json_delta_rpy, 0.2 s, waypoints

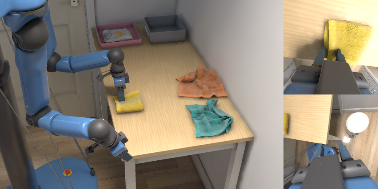R 348 -334 80, 41 32 -85, 30 -93 -21, 50. L 401 87 29, 7 0 -100, -4 -100 -1, 38. Base. Camera 211 -1325 1093, 16 79 -60, 98 -20 0

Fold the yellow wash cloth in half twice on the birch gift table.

{"right": {"position": {"x": 0.0, "y": 0.0, "z": 0.2}}, "left": {"position": {"x": 0.1, "y": 0.3, "z": -0.4}, "rotation": {"roll": 0.0, "pitch": 0.0, "yaw": -0.1}}}
